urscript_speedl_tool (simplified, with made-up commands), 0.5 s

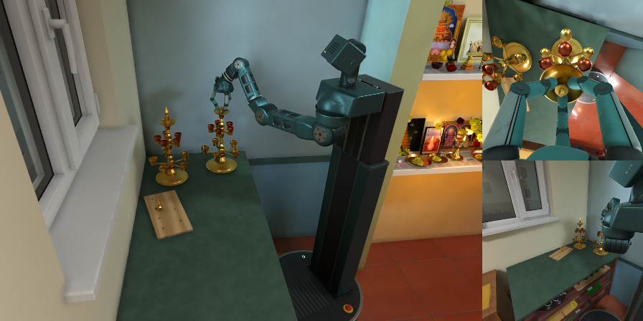R -76 674 1628, -9 100 2, 99 9 -12, 22, tips 0 -19 152, 16 9 152, -18 10 152. Base. Camera 1019, 2 51 86, 100 -3 0

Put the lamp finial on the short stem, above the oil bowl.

speedl(in_tool([0.000, 0.000, 0.000, 0.00, 0.00, 0.00]), a=5)
rq_move(195)
set_thumb([0.000, -0.013, 0.002])
set_index([0.013, 0.008, 0.001])
set_middle([-0.011, 0.007, 0.000])
set_base([0.000, 0.000, 0.000])
